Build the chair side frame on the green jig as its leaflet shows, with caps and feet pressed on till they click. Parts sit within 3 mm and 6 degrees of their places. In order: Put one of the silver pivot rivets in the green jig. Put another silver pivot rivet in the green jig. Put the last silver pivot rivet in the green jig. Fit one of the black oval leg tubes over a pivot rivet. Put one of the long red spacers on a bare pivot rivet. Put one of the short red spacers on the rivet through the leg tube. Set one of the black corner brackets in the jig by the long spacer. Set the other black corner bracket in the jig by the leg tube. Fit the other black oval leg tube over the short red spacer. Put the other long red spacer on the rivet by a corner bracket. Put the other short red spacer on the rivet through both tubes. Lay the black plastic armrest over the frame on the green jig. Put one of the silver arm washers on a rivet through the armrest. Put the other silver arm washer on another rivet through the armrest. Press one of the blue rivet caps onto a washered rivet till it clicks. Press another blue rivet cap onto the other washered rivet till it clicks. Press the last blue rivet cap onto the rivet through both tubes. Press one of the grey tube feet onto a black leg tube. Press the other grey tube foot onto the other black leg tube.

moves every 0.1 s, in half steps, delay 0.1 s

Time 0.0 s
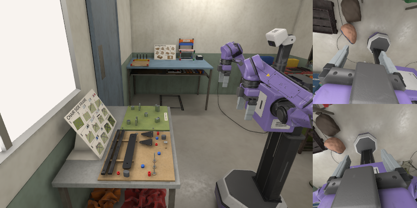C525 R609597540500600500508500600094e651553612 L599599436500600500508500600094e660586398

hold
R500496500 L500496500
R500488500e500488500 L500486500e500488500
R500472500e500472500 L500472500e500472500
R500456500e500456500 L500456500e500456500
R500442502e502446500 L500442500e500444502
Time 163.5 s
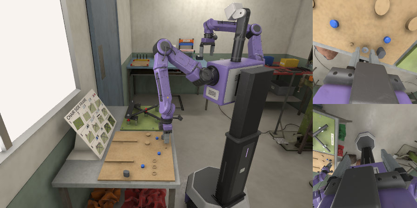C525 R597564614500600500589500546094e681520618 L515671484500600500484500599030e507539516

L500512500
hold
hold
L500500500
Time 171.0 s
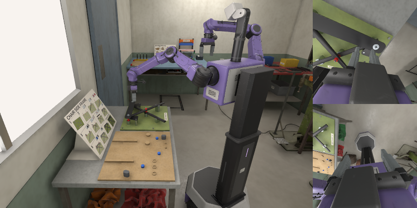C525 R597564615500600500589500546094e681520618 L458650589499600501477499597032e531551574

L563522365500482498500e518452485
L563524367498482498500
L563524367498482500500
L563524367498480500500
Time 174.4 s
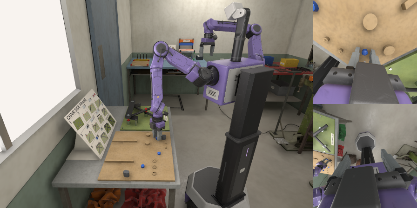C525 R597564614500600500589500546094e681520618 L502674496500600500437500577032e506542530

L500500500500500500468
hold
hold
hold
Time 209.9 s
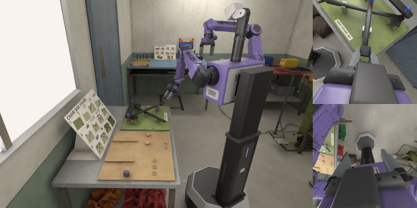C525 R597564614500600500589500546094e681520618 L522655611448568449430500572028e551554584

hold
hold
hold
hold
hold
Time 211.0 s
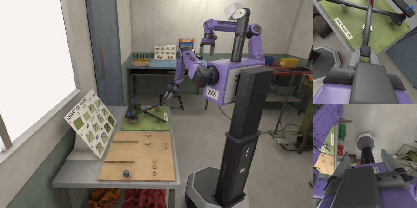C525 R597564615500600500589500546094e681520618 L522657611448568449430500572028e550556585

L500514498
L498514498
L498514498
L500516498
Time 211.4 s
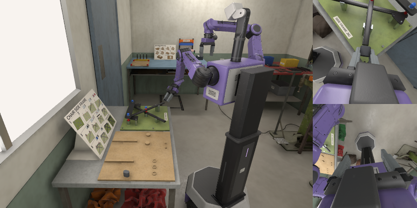C525 R597564615500600500589500546094e681520618 L521659611448568449430500572028e550557585

L500516498
L500516498
L498514498
L495514497
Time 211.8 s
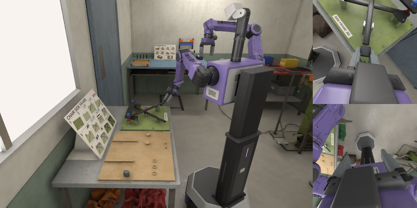C525 R597564615500600500589500546094e681520618 L521662611448568449430500572028e550559586

L495512495
L493510493
L493506491
L490504489
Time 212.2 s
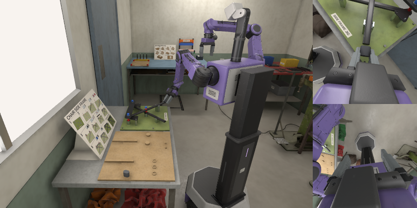C525 R597564615500600500589500546094e681520618 L520663610448568449430500572028e549560586

L490502489
L488500490
L488500490
L488500490
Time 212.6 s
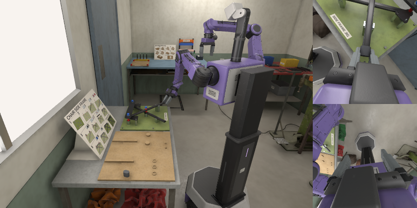C525 R597564615500600500589500546094e681520618 L519664608448568449430500572028e548560585

L488500488
L488500488
L488502488
L488502490
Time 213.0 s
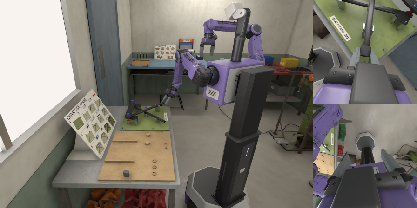C525 R597564614500600500589500546094e681520618 L517664607448568449430500572028e547559585

L488502490
L488502490
L488502490
L490502489
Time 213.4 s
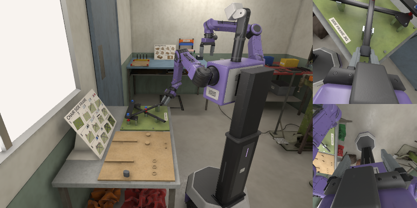C525 R598564615500600500589500546094e681520618 L516664605448568449430500572028e546558584

L488502490
L488502488
L486502486
L483502484
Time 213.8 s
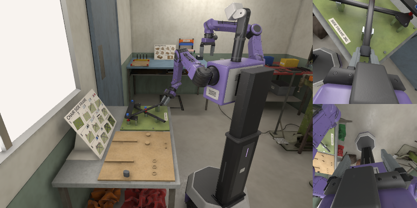C525 R598565615500600500589500546094e681520618 L516664605448568449430500572028e545558584

L498500498500500500500
L498502498
hold
hold
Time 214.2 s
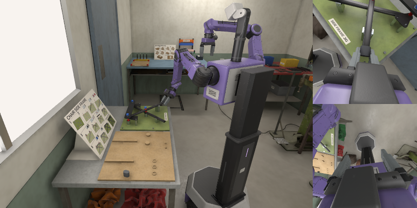C525 R598564615500600500589500546094e681520618 L515664605447568449430500572028e545558584

hold
R500500500 L498502498
hold
L500502498500498500500
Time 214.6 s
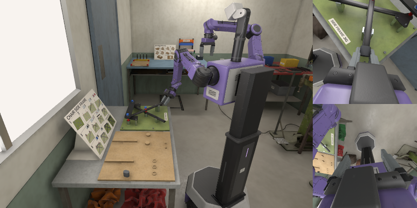C525 R598564615500600500589500546094e681520618 L515664605447568449430500572028e545558584

L502504500500498500512
hold
L502502502
L502488502
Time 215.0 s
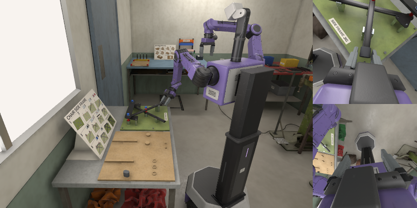C525 R597564615500600500589500546094e681520618 L516664605448568449430500571040e545559584

L502472502
L502448502
L500430498
L492428485503508495500
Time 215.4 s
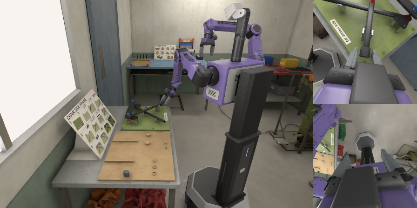C525 R597564615500600500589500546094e681520618 L516659605448568449430500571040e546554582

L481438464507518491500
L469460440510528486500
L460480423512536484500e460414425
L456496411513540480500e456424420
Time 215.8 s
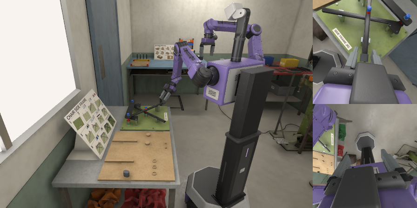C525 R598564615500600500589500546094e681520618 L513650600446573457437500578040e541540573

L456506408513544478500
L460510405513544476500
L461510403511544476500
L465510402508544474500
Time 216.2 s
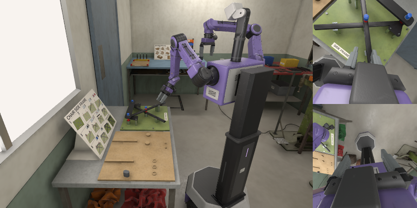C525 R597564615500600500589500546094e681520618 L505651585447581475458500591040e534530560

L465510400506544475500
L467512400506544473500
L469512400504544473500
L471510399504544473500
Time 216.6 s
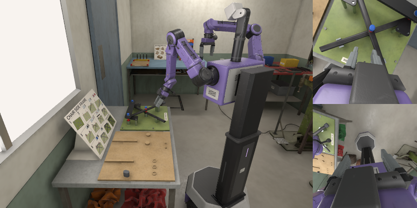C525 R597564615500600500589500546094e681520618 L499652570455589491481500598040e527524543

L472510397502544473500
L474510395500542474500
L476510392498542474500
L478510392496544474500
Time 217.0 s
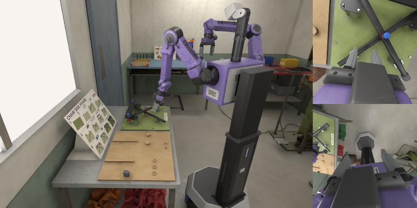C525 R597564614500600500589500546094e681520618 L495654554468595502505500600040e525522529

L478508392494544475500
L476508390492544475500
L475506388491544477500
L475506388491544477500
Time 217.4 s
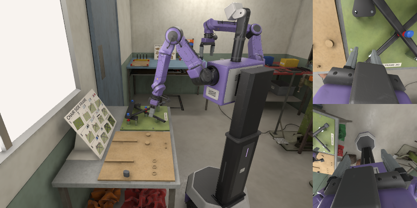C525 R598564615500600500589500546094e681520618 L491656537482598505529500596040e525522530

L477508386488544475500
L477508384486544476500
L478508382484544476500
L479506384483544478500
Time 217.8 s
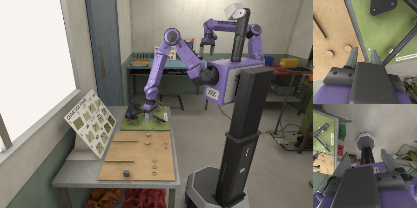C525 R597564614500600500589500546094e681520618 L488657519496600502552500586040e520526531

L479506384483544480500
L476506382481544481500
L476506380481544483500
L476506380479544483500e461546498
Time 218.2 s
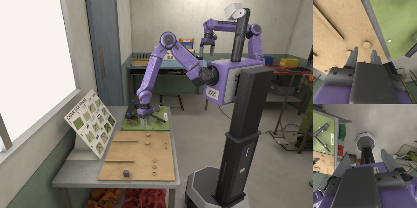C525 R597564615500600500589500546094e681520618 L484658501507599493571500571040e514532530

L474506381478544485500
L474504381476544485500
L474504381476544487500
L474504381476544489500
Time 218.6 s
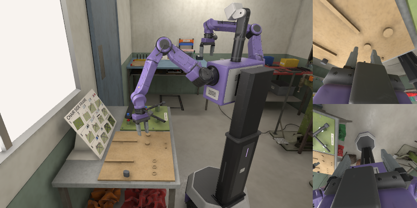C525 R597564615500600500589500546094e681520618 L480659482512597479586500551040e508539529

L472506381474544492500
L472504379474544492500
L470504381473544494500
L470504381473544496500
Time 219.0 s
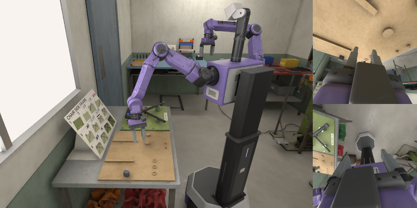C525 R597564614500600500589500546094e681520618 L476660462511593464596500529040e504546525

L470504381473544498500
L470504381473544498500
L468504381474544500500
L468504381472546502500
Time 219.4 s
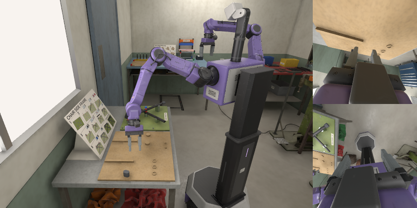C525 R597564615500600500589500546094e681520618 L471660444503586450600500506040e500553519

L466504384472546504500
L470506393475542506500
L472506405479536505500
L479508428483528507500
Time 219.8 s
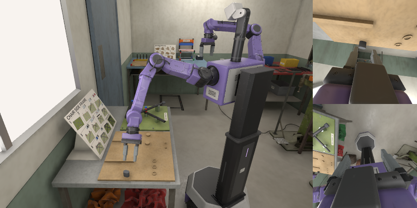C525 R597564615500600500589500546094e681520618 L466661425489578439598500482040e498559511

L484510448487522506500
L489510469
L494508485494510503500
hold
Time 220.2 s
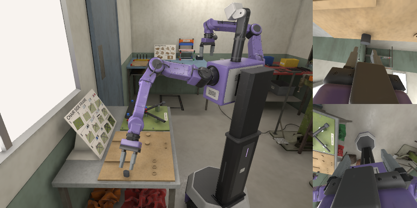C525 R597564614500600500589500546094e681520618 L464663417480574435596500471040e498563507

hold
L500500500
hold
hold
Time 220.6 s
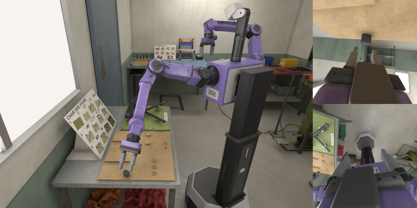C525 R597564615500600500589500546094e681520618 L463663416479573435595500469040e498563507

L496510503
L495520505
L495532505502498500500
L497538505
L498538502
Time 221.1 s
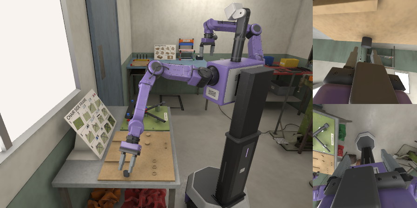C525 R597564615500600500589500546094e681520618 L463667417479573435595500470040e497567507

L500534502500500500500
L500524502
L500516502
hold
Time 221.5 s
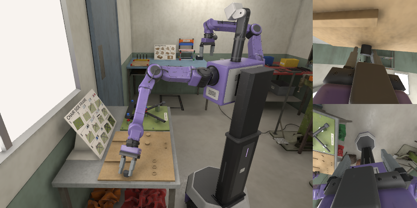C525 R597564615500600500589500546094e681520618 L463672417479573435595500470040e496571507

hold
hold
L500500500500500500460
hold
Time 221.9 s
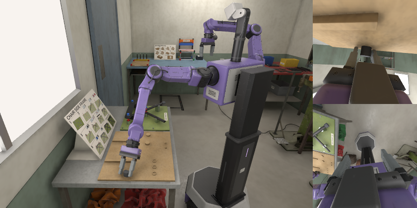C525 R597564615500600500589500546094e681520618 L463672417479573435595500470029e496572507

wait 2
L500498500
L500486500
L500470500
L500442500
